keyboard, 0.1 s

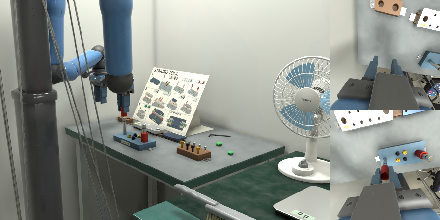R -180 373 1625, 0 100 0, 64 0 -77, 25. L -311 370 1813, 0 100 0, 65 0 -76, 40. Base. Camera 511, 0 23 97, 100 0 0

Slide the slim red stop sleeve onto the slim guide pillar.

R> f1 x25
